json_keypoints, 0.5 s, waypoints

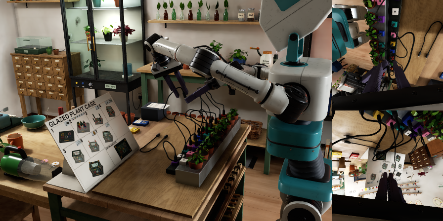R 497 11 246, 63 63 -45, -55 78 32, 4. L 516 42 285, -28 -39 -88, 91 17 -37, 33. Base. Camera -57 1386 721, 41 -85 -33, -90 -43 -3
{"right": {"points": [420.8, -64.6, 299.7, 503.2, 1.8, 241.9, 490.3, 20.3, 249.5]}, "left": {"points": [549.7, 88.0, 390.7, 539.6, 46.2, 275.6, 491.6, 37.4, 295.0]}, "base": [0.0, 0.0, 0.000]}

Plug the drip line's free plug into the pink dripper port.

{"right": {"points": [420.9, -64.8, 299.7, 502.4, 2.9, 242.5, 491.3, 18.8, 249.0]}, "left": {"points": [553.4, 58.0, 383.9, 542.5, 16.8, 268.7, 494.6, 7.9, 288.4]}}
